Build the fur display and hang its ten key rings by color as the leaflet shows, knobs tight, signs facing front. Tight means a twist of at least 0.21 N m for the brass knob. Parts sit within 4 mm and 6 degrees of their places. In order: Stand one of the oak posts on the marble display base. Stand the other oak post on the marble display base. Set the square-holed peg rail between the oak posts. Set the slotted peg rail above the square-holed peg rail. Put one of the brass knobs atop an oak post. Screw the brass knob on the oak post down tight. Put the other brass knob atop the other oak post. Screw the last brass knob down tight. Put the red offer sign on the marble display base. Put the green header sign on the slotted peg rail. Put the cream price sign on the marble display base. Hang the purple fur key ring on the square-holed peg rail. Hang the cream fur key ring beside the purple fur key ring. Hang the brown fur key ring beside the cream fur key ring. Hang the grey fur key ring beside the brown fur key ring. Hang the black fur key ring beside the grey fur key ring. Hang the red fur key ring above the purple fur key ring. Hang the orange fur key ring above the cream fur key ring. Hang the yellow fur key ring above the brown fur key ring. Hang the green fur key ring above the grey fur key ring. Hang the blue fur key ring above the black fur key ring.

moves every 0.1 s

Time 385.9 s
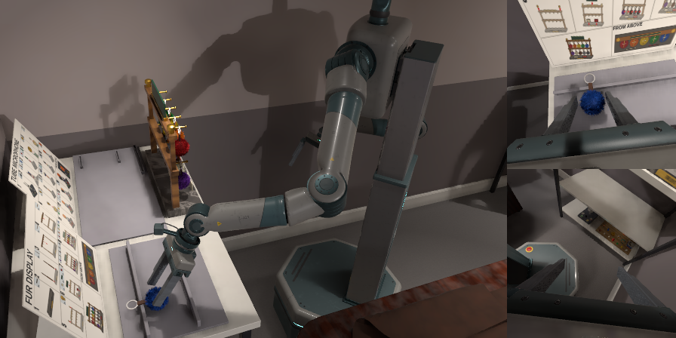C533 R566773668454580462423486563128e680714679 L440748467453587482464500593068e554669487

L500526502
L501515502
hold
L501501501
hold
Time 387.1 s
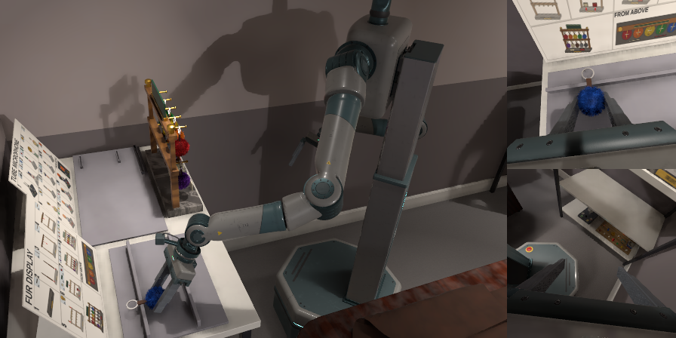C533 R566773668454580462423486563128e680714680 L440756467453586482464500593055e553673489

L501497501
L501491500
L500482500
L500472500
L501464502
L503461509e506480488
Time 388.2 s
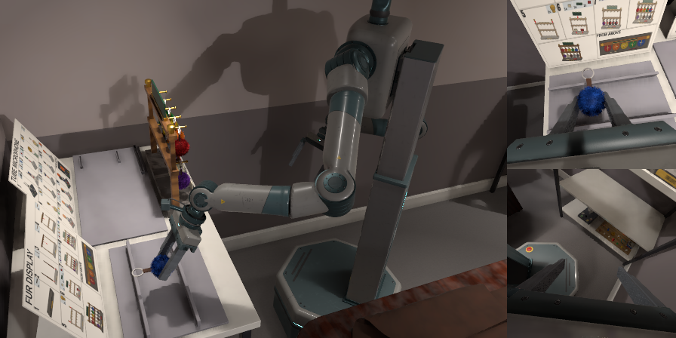C533 R566773667454580462423486563128e680714680 L443736479453587482464500593055e559666484

L522483582500498506500
L522486584500499507500e511525512
L522488584499498508500e506527515
L522489584499498508500
L521490585499498509500
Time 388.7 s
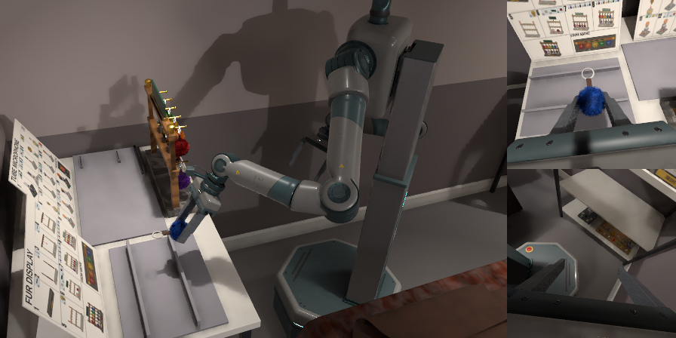C533 R566773668454580462423486563128e680714679 L452730514446582479462499592055e564676489

L521490585498498510500
L521491584498498512500
L522491584497498513500e492549542
L522491584496499514500
L522490584495499515500
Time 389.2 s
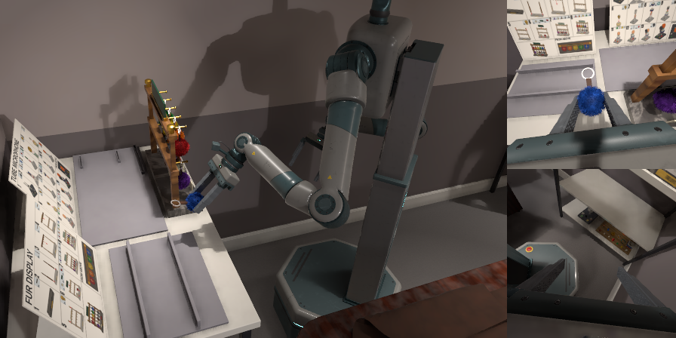C533 R566773668454580462423486563128e680714679 L460727546435571474459497591055e561694504

L522490583494499517500
L522491583493499518500e502552572
L521491583492499520500e505548574
L519490584491499522500e507542575
L515488585490500523500e506536577
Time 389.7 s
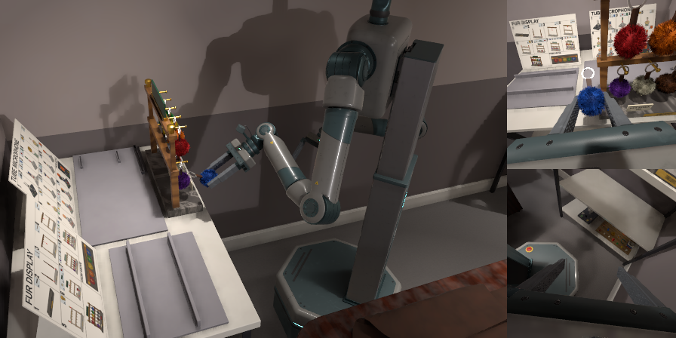C533 R566773668454580462423486563128e680714679 L468725579421551466459496591055e561715531

L509485586489500524500e501530576
L500481586488501525500e493523575
L492478585488501526500e485517573
L482475584488502527500e476510570
L475473582488502527500e468504568
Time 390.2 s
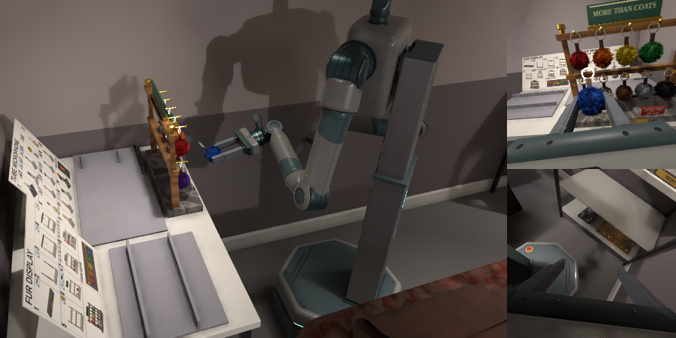C533 R566773668454580462423486563128e680714679 L467718612410516460459497591055e558724562

L468472579488502527500e461497565
L463470576488503526500e457491563
L459470573488503525500e454486562
L455469571489503523500e452480563
L452470568490502521500e451475564
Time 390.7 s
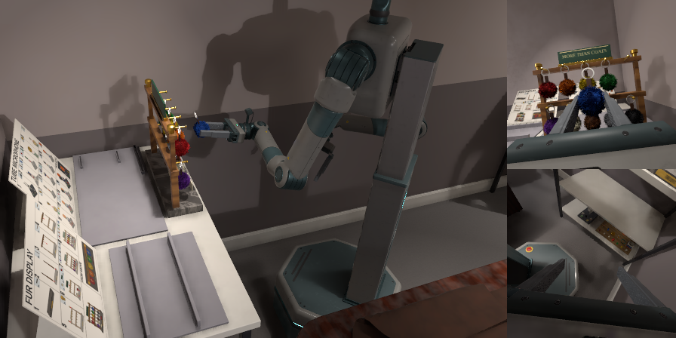C533 R566773668454580462423486563128e680714679 L452707642410477463462499592055e541721588

L448471564491502519500e451468566
L445473557492502517500
L444476547493501514500
L451482531495501510500
L461489515
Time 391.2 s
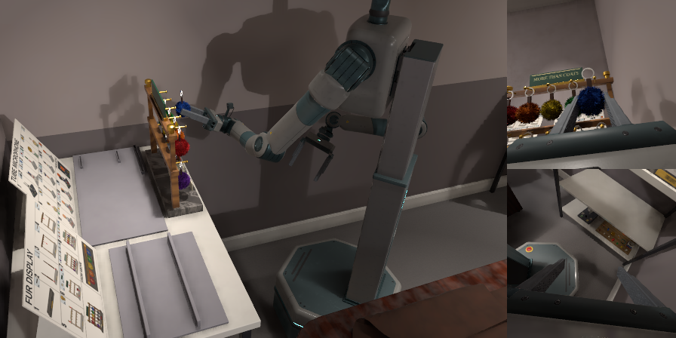C533 R566773668454580462423486563128e680714679 L431697665419452468463500593055e523707613

L475495504499501502500
hold
L495499497500500500500
hold
hold
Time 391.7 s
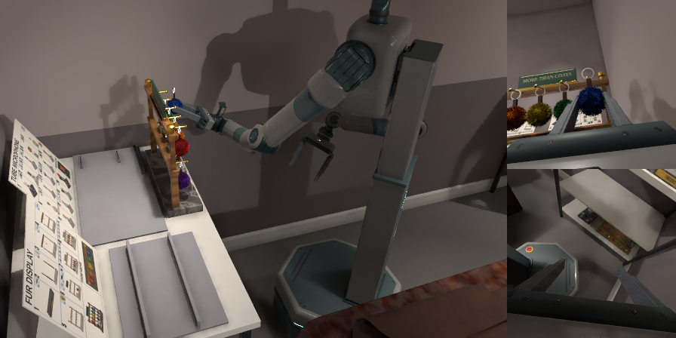C533 R566773668454580462423486563128e680714679 L425696666419450469464501593055e519703617

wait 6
L501499498
hold
hold
L500499498
hold
hold
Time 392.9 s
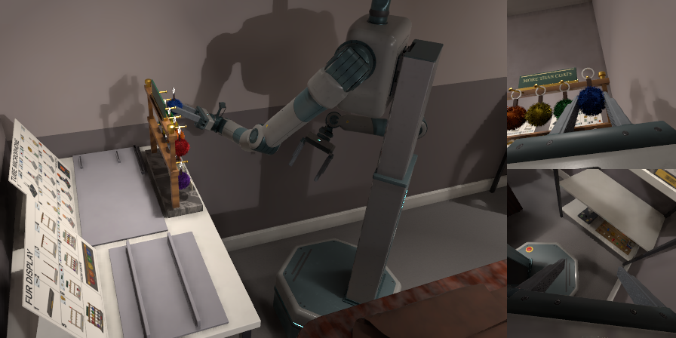C533 R566773668454580462423486563128e680714679 L425696665419450469464501593055e519703616

L494499496
L487499492
L479499488
L474499485501500500500
L474501486501500499500
